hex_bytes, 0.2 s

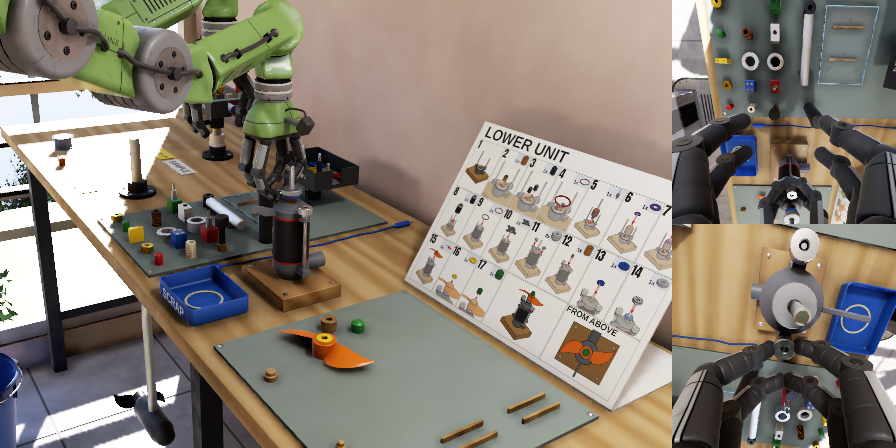R -90 405 1133, -1 100 0, -71 0 -71, 13, tips 17 -14 145, 18 15 145, -18 4 141, -18 -5 141. L -186 331 1248, 0 100 0, 84 0 55, 65, tips 19 41 146, 18 -41 147, -18 -41 147, -18 41 147. Base. Camera 555, 1 38 93, 100 -4 0

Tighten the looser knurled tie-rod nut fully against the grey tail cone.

8077D97FB7FE800AA5FFF8008008008008008008008008008008008008008008008008008007B5800800800800800800800800800800800800800800800
